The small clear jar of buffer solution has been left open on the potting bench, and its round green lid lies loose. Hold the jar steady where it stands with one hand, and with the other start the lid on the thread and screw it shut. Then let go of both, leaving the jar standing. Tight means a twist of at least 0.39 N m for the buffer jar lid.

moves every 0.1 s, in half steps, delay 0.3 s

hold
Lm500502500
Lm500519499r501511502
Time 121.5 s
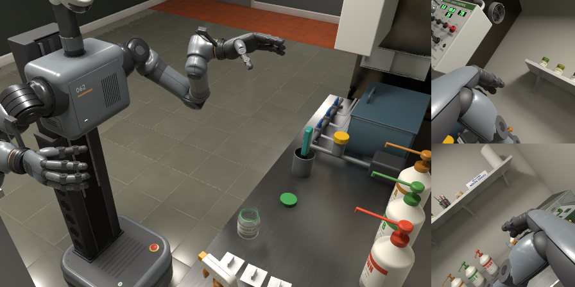C536 R423637423595509530531480407096t517487622i529606624m506607625r482607621e309689471 L536611511560514421423534447096t517513622i529394624m506393625r482393621e478687585

Lm500544486r504542495
Li500501500m500556464r505563468
Lm500542457r504552450
Lm500519468r501525456
hold
Lm500502493r500501493
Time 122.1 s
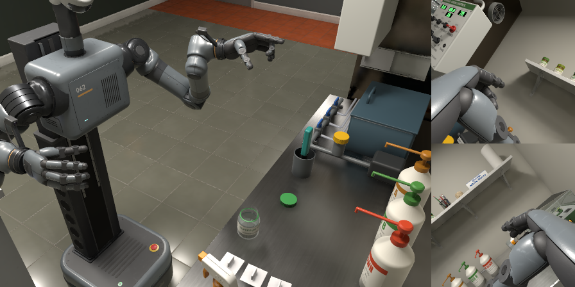C536 R423637423595509530531480407096t517487622i529606624m506607625r482607621e309689471 L536611511560514421423534446073t517513622i529395624m506451593r487456593e478687585

Li500501501m500500496r500499495
R514506503499500502500t500502501i500499501m500499500r500498500 L503510493503500503500t500494502i499511502m500500497r500499496
R535514509500498504500t500507502i500496501m500498500 L509528482507500509500t500489502i499515502
R562526512502498507500t500502500i500499500m500499500 L516550468511500515500t500488501i499512500
R582534516500498511500t500499500m500499500 L524568458516498521500t500494500i500503499
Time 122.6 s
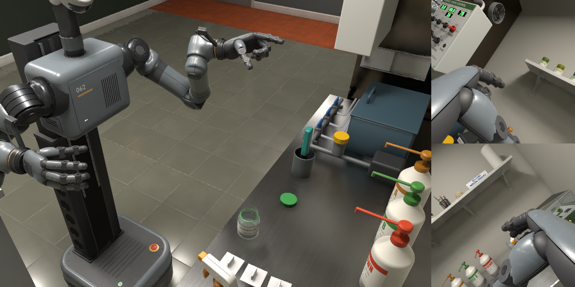C536 R424638423595510530531480407096t517488622i529606624m506607625r482606621e309688470 L536611511560515422422533447068t517512622i529398625m506456576r487460568e478687585

R592540517500496513500e541494419 L528576455519498524500t500497500i500501500e506496483
R594542518500496513500e562512427 L526580454521498525500i500502500e506492483
R592544517500496513500e573520436 L524580458521500525500t500494501i500507501m500500498r500500499e506496479
R590544517499496515500e579520444 L526580460518500526500t500498500i500501500m500500499e503498475
R592546517499496515500 L525580462518498526500t500498500i500502500e503496475
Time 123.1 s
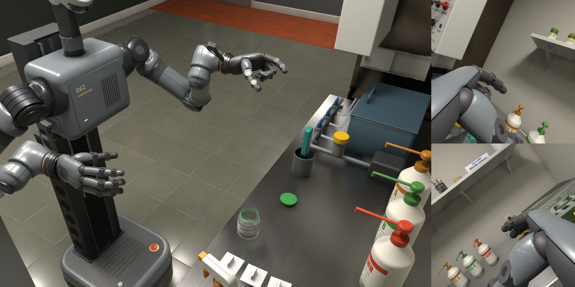C536 R448648428592519534537484408096t517489622i529604624m506605625r482605621e317686452 L543633499555541427417525451050t517500624i527411625m506456575r487460567e478687580

R591548515499496515500 L524582464519498524500t500494500i500506500m500500498r500500498
R591550513501496515500 L526586465521500525500t500501500i500499500m500500501r500500501
R591552513501496515500 L525584467521500525500t500501500i501496500r500500501
R590554510499496515500 L525584469519498524500
R588556510498496516500 L524586471519498524500e505490474
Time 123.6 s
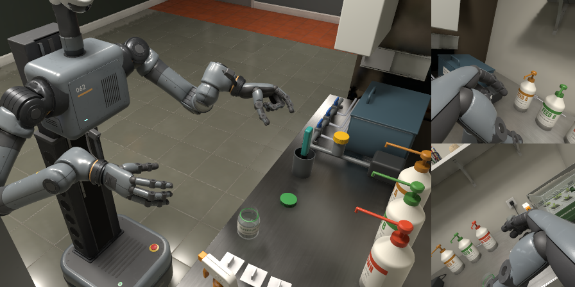C536 R471660432588529537542489410096t517489622i529604624m506605625r482605621e339691439 L548654490545563436413514453042t517495624i527416625m506456573r487460565e479686573

R587558507500494517500 L525588473519500524500e507488475
R585558506501494515500 L526586478519500524500e505488470
R584562504500496517500 L524588477519498524500e503486465
R581564500500496517500 L523588479519498524500e503482463
R573562500500496513500 L522582482513500518500
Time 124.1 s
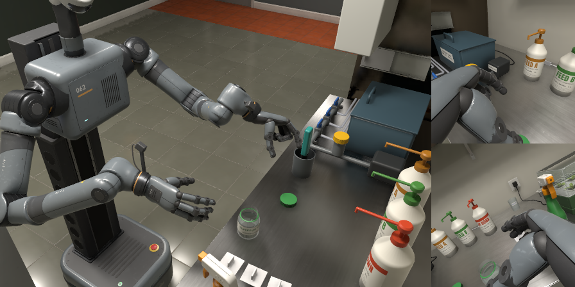C536 R495676434581541542548495412096t517489622i529604624m506605625r482605621e361692433 L555679483528582450411502454048t517497624i527410625m506456575r487460567e480684565

R562556500499496508500 L516572487505500508500
R548544499e543502512 L511556493
R534532500499500502500 L508540495
R519520501 L503524497
hold
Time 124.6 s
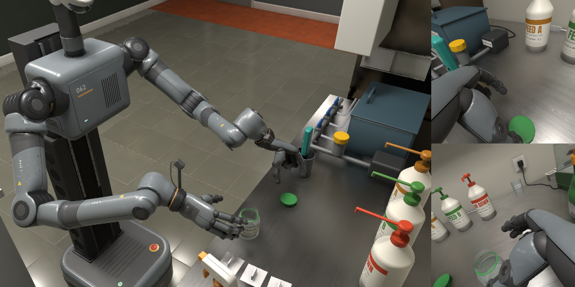C536 R513692433575550544551500414096t517489622i529604624m506605625r482605621e378691434 L559701478517589459412495453048t517498624i527410625m506456575r487460567e479682558

hold
L500498500
hold
hold
hold
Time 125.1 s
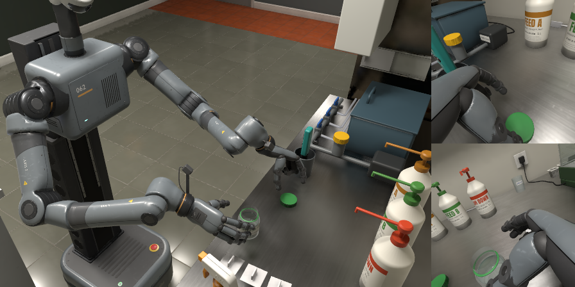C536 R516695433575550544551500414096t517489622i529604624m506605625r482605621e380691435 L560704478517589458412495453048t517498624i527410625m506456575r487460567e479682558

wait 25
R505510504t500508501i499493501m500497500r500497500 L498510495
R508524507t500509501i499491501m500495500r500495500 L494520487
R514534514t500508501m500495500 L494534483
R519540518t500505500i499495500m500495500r500495500 L494540481
R525536520t500505500i500495500m500495500r500495500 L495540485
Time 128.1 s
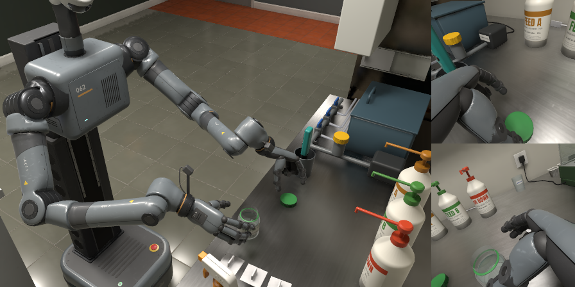C536 R517697434575550544551500414089t517495623i528598625m506603625r482602621e381692436 L559706477517589459412495453048t517498624i527410625m506456575r487460567e478683557

R525526518i500495500m500495500r500495500 L496532492
R520518514t500505500i500495500m500495500r500495500 L499522497
R515510510t500506500i499495500m500495500r500495500 L500514500
Ri500495500m500495500r500495500
R501500503t500505500i500495500m500495500r500495500
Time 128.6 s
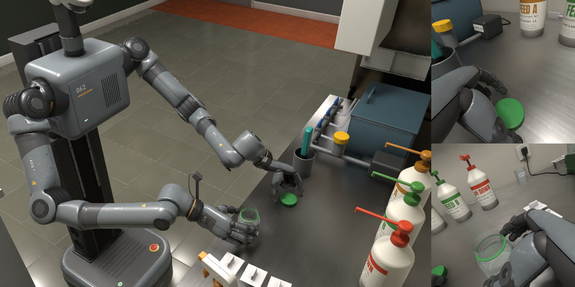C536 R523706439575550544551500414074t517502624i528590625m506595624r483595621e386693440 L558715473517589459412495453048t517498624i527410625m506456575r487460567e476684555

Rt500505500i499495500m500495500r500495500
Ri500501500m500495500r500495500
Rt500499500m500495500r500495500 Li500502500
Rm500495500r500495500 Lt500498500i500504500
Rm500495500r500495500
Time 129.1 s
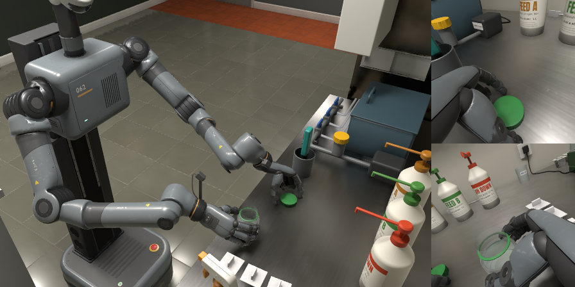C536 R524706439575550544551500414061t517509624i527585625m506587624r484587621e387694440 L558716473517589458412495453048t517498624i527410625m506456575r487460567e476684555

Rt500506500i500496500m500499500 Li500504500
Rt501520499i499489500m500496500 Lt500498500i500504500
Rt502532495i499483499m500493499 Li500504500
Rt502533493i499482498m500490498 Li500504500
Rt502533493i498480498m500487498r500495499 Lt500498500i500505500
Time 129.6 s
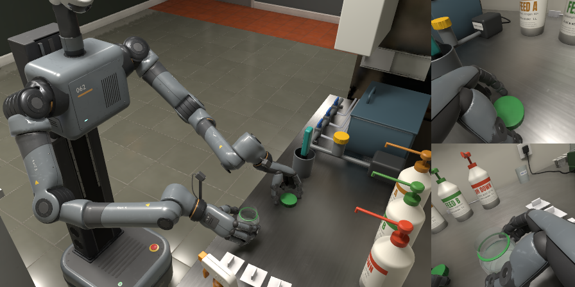C536 R524706439575550544551500414058t517510624i527585625m506584625r484581621e387694440 L558716473517589458412495453043t517496624i527416625m506456575r487460567e476684555

Ri498479497
Rt503532493m500486497 Li500505500
Lt500498500i500505500
Li500506500
Li499506500
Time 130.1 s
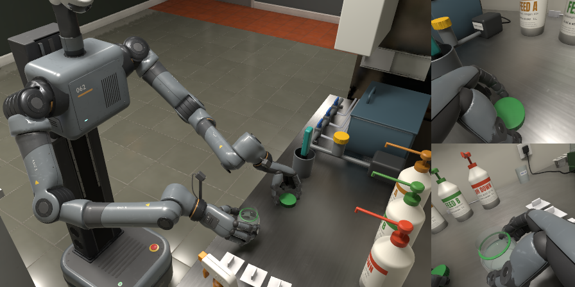C536 R524706439575550544551500414056t516512624i527584625m506584625r484580620e387694440 L558716473517589458412495453037t517493624i526423625m506456575r487460567e476684555

Li500503499
Lt500493500i499508498m500500498r500500498
Lt500485499i499512497m500500497r500500497
L500498500t501484499i499513497
L498486499t502483499i499515497m500500497r500500497
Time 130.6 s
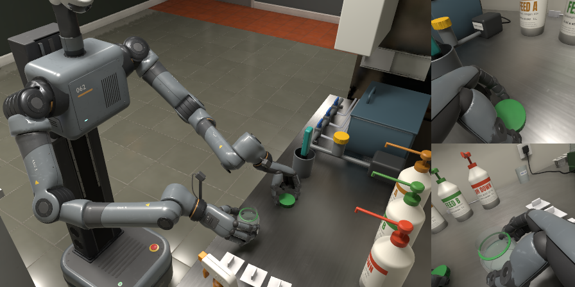C536 R524706439575550544551500414056t517512624i527584625m506583624r484580620e387694440 L558716473517589458412495453035t517493624i526427625m506456575r487460566e476684555

L498468499i499516497m500500497r500500497
L493444495m500500497e513484499
L488424493i499516496m500500497r500500497
L478420485
L466424477t503483499m500500497r500500497
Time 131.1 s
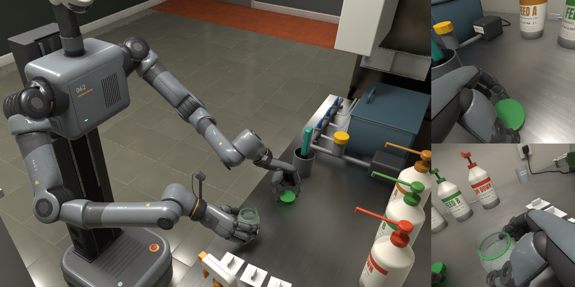C536 R524706439575550544551500414056t517511624i527584625m506583624r484580620e387694440 L557707473517589458412495453033t516491624i526428625m506456569r487459561e477683555

L454438468502500501500
L444448462m500500497r500499498
L437466457e493492474
L434478454e501486481
L439490458m500499498r500499499e500486483
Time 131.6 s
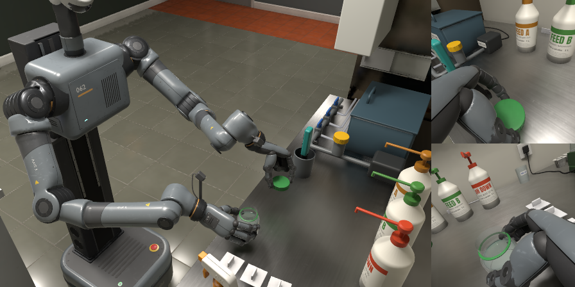C536 R524706439575550544551500414056t517511624i527584625m506583624r484579620e387693440 L547691466517590459412495453033t516491624i526428625m506456566r487459558e477679549

L449496466e499490487
L460502474e503490493
L473504481e502492494
R500500500 L488502491
hold
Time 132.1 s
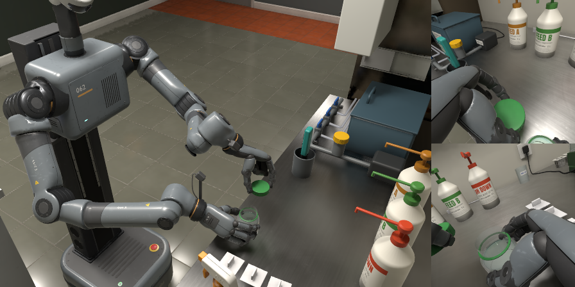C536 R524706439575550544551500414056t517511624i527584625m506583624r484579620e387694440 L532688455517589459412495453033t516491624i526428625m506455563r487458557e477676545

hold
L494500481506500502500e502480484
Rt504534493i499481498m500488498r500496500 L489502462511500504500e502456460
L487504444521500508500e487438433
L485510437528500511500t504483499r500499500
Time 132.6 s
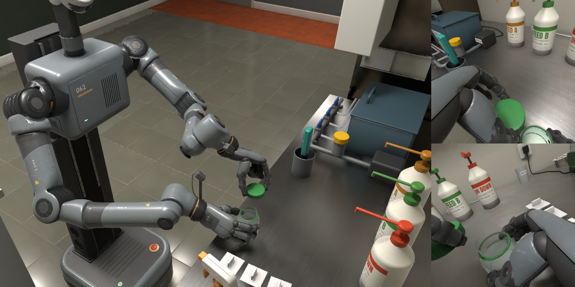C536 R524706440575550544551500414056t517511624i527584625m506583624r484579620e387694440 L530688452516591461412496453033t516491624i526428625m506455563r486458557e477673542

L487514450528502511500
L492516471522502508500
L499514491513500505500e478466468
L500512500e500486496
L500508506
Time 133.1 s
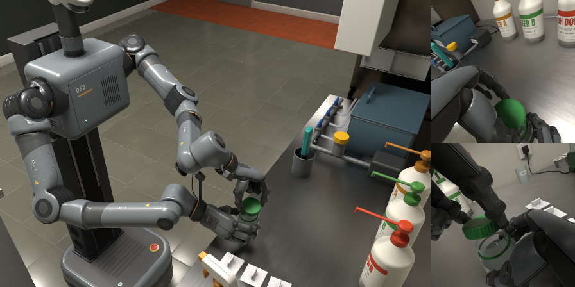C536 R524706439575550544551500414056t518511624i527584625m506583624r485579621e386694440 L526692440508598482412499453033t517492624i526428625m506455563r486457557e469656522

R500500500 L496504509498500499500
L496504511494500498500
L496504511491500496500
L498506510485500494500
L497508507479500492500
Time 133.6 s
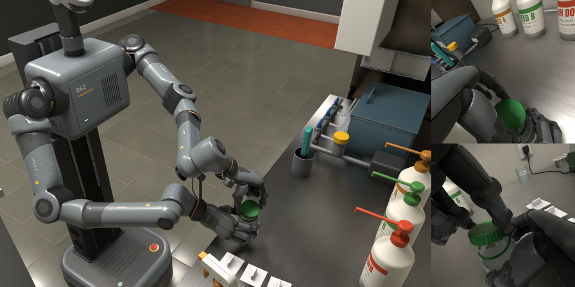C536 R524706439575550544551500414056t518511624i527584625m506583624r485579621e387694440 L526694442509598481412499452033t518492624i526428625m506455563r486457557e471657525

L499508504478500492500
L501508498478500492500
Rt502534492 L501508498483500494500
L497506501489500496500t501483498
L499504502493500497500
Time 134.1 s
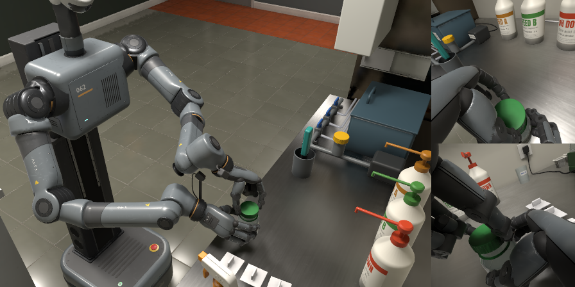C536 R524706439575550544551500414056t518511624i527584625m506583624r485579621e386694440 L526695443515592464412496453033t518492624i526428625m506455563r486457557e475667535

hold
hold
hold
hold
Le515484506
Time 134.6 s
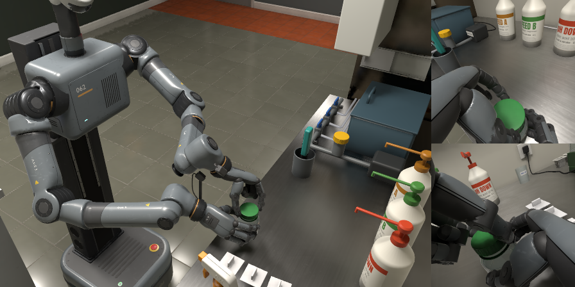C536 R524706439575550544551500414056t517511624i527584625m506583624r485579621e387694440 L526696443517589459412495453033t517492623i526429625m506455563r486457557e476670537

Le526470512
Le527464512
L499500502e524466511
L499502502e514480507
L499504502501504503500
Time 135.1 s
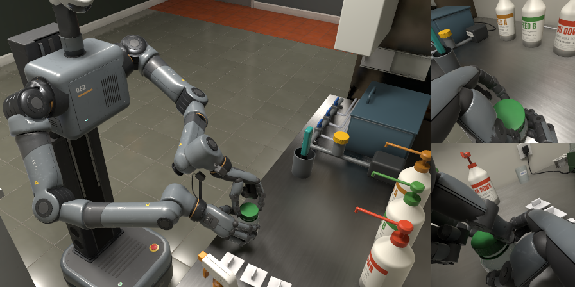C536 R524706439575550544551500414056t517511624i527584625m506583624r485579621e386694440 L526696442518589459412496453033t517492623i526429625m506455563r486457557e480665539

L502504501502512501500
L503504499500522500500
L504504500500538500500
L506504500500552500500
L507504498500558500500e526496555
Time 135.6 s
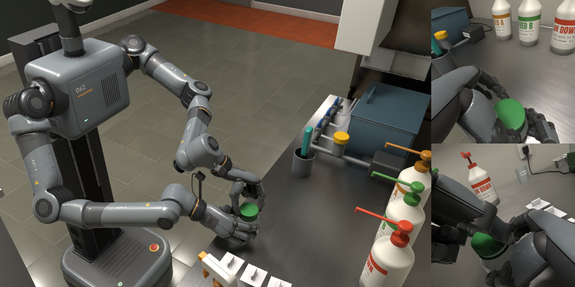C536 R524706439575550544551500414056t517511624i527584625m506583624r485579621e387694440 L526696442512589457407495464033t517492623i526429625m506455563r486457557e483663542

L505504498500560500500
L505504498500560500500
L506504496502562501500
L504504495502562501500
L504504495500560500500
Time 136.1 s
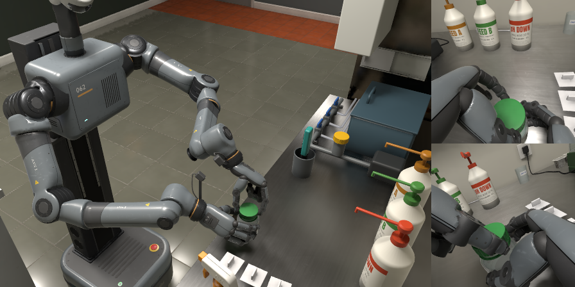C536 R524706439575550544551500414056t517511624i527584625m506583624r485579621e386694440 L527697442488590457402496517033t518491623i526428625m506455563r486457557e489662555

L504504495500560500500
L502504494500558500500
L502504494500552500500
L502504494500544500500
L501504496500526500500
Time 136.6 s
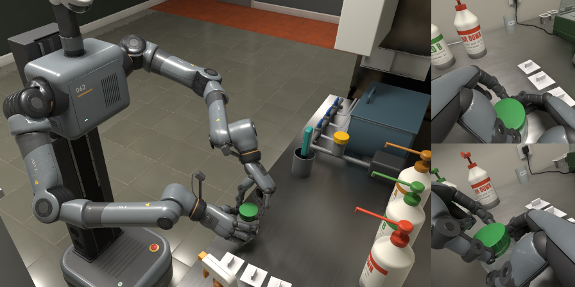C536 R524706439575550544551500414056t517511624i527584625m506583624r485579621e386694440 L527697441469590468422495563033t518491623i526428625m506455563r486457557e491657557

L500504500
hold
hold
L499504504500498500500t500487500i499512498
L498502506500496500500t500496500i500504499
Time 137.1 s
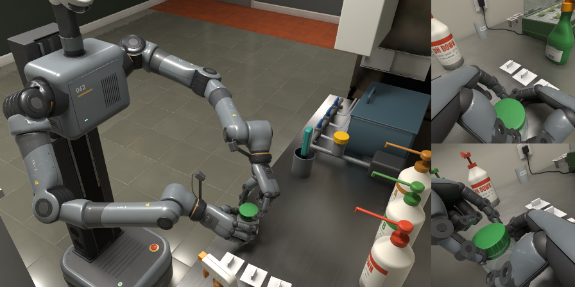C536 R524706439575550544551500414056t517511624i527584625m506583624r485579621e387694440 L527697440463590475437496577033t518491623i526428625m506455563r486457557e491655553

L496502509499488502500t500501500i500499500e507500520
L496502511499478502500t500502500
L496502511501458503500t500503500i500501500
L495504509499442502500t500504500i500501500
L493502506497434503500t500506500i500496500m500500502r500501501
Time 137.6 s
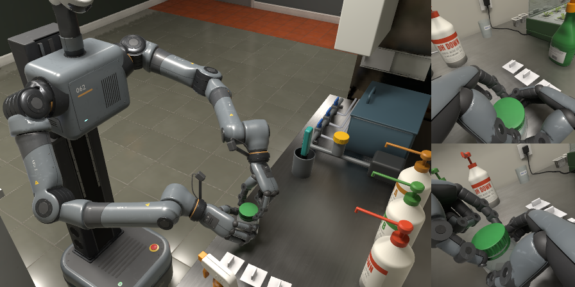C536 R524706440575550544551500414056t517511624i527583625m506583624r485579621e386694440 L527696441465589471430496571035t517491623i526424625m506455563r486457557e492656557

L492502505497432503500t500504500i501491499m500501506r500501505
L492500504496432500500t500501500i501491499m500500506
L491500501496432500500t500497500i501495500m500500506r500501505
R500500500 L489500500496432500500t500496500i500499500m500500506r500501505e481514459
L490500498496432499500i500502500e478506449
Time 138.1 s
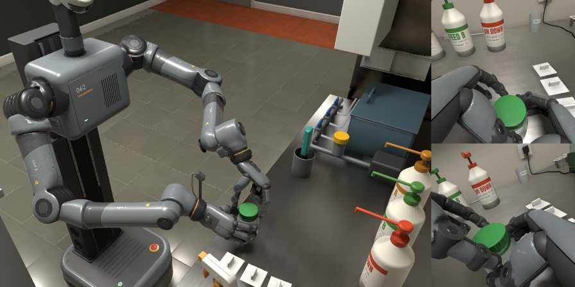C536 R524706439575550544551500414056t517511624i527583625m506583624r485579621e386694440 L526697443486588454402494519045t517497624i527415625m506456568r487458560e490662559

L493500497496440499500m500501504r500501503
L493500497498452499500r500501502
L496498499498472499500m500500501
hold
hold
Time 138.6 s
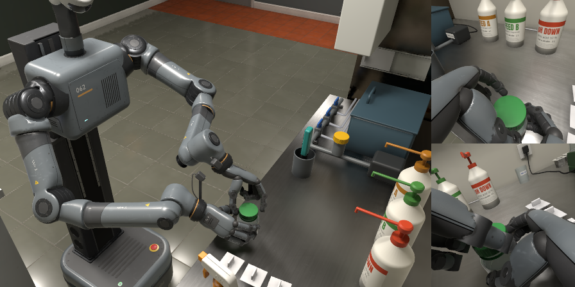C536 R524706439575550544551500414056t517511624i527583625m506583624r485579621e387694440 L525697443514586451407494463041t517493624i527415625m506456575r487460566e485665547

hold
Lt500499500i500504500
L499500497t499497500i499506500
L501500498500502500500
Lt500497500i500505500
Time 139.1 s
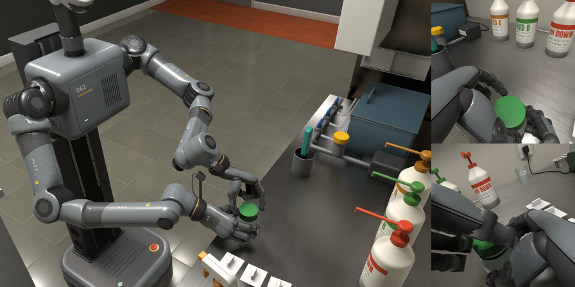C536 R524706439575550544551500414056t517511624i527583625m506583624r485579621e387694440 L525697443516586451409494459040t517493624i527417625m506456575r487460567e484665545

Lt500497500i499505500
Lt500497500
L498500499500502500500t500499500i500502500
Lt500492500i499508499m500500498r500500498
L500500500500506500500t501486499i499515498m500500497r500500497
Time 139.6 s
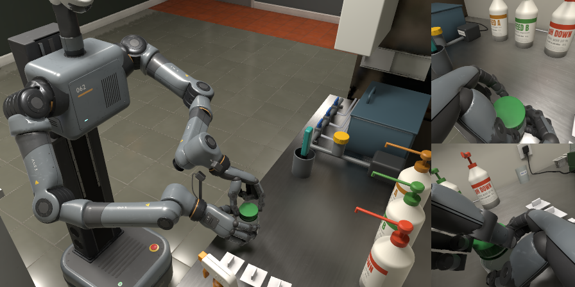C536 R524706439575550544551500414056t517511624i527583625m506583624r485579621e387694440 L525697442516586451409494460034t517490624i526422625m506456575r487460567e484665545

L502500501500512500500t501483498i499517497m500500497
L504500501502534501500t502482498i499518497m500500497r500500497
L506500500500558500500i499518496m500500497r500500497
L508502501500570500500m500500497e527490564
L508502501500572500500m500500497r500500497e525482554
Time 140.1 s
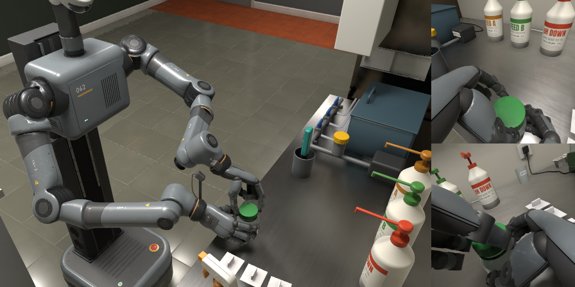C536 R524706439575550544551500414056t517511624i527583625m506583624r485579621e386694440 L525697442509586450404494473031t516488624i526424625m506456571r487460563e486665549

L507502498500572500500e520478544
L508502496500572500500m500500497r500499497
L508502496500572500500
L508502496500568500500
L507502494500560500500t501482497m500500497r500499499
